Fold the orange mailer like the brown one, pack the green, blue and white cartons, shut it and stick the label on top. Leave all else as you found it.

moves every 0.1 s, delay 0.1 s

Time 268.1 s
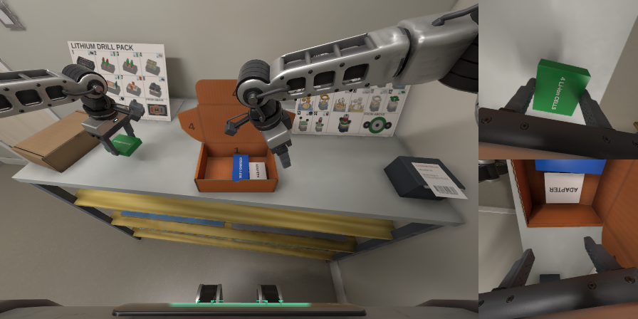C550 R532583323535593512465501594082e581513299 L408596343484599504475500403069e383526279 E500550

R531488497497471507500 L558491474500495500500
R519480509497471506500 L558491475500495499500
R510474518497471506500 L558492476499494499500
R501468526497471506500 L559492480499494500500
R494463532497471507500 L561494484500494500500
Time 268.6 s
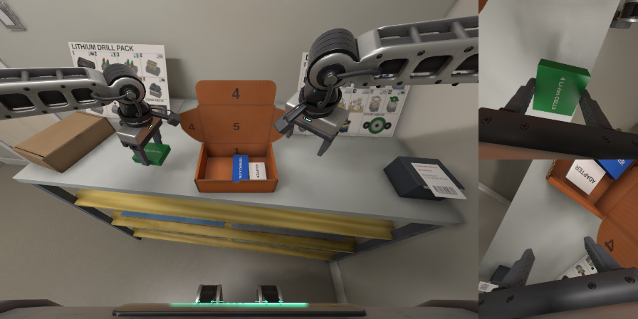C550 R542572328513597521422497563082e600511288 L438592330484599502485500401069e390525287 E500550

R489460535497471507500 L562495490500494500500
R488459536498470507500 L562497495500494499500e544495531
R487459536498470506500 L562498501500494499500e548496529
R488461534498472506500 L559499504500495500500
R489468528498477505500 L550499505500496500500
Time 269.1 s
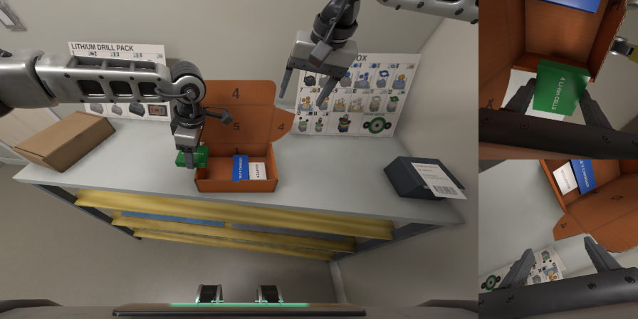C550 R536550347490598517402488515082e594508291 L471590328483599501496500400069e414524302 E500550

R493477521499482504500 L538500504500496500500
R496487511500490503500 L521499503
L507499501
hold
R500500500
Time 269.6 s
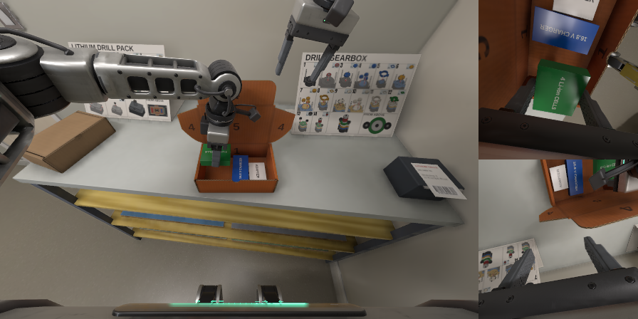C550 R534544353483598514401483499082e590507293 L482590329484599500499500400069e424524305 E500550

hold
R500500500
L499508500
L499522500
L499535500
L500541500
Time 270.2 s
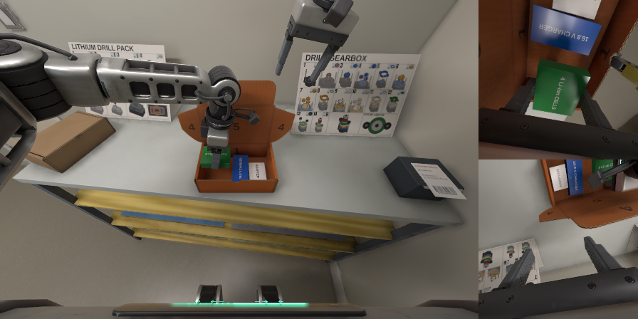C550 R534544353484598514401484499082e590507293 L481597329483599500499500400069e424529306 E500550

L500539500
L500532500
L500520500
L500509499
hold
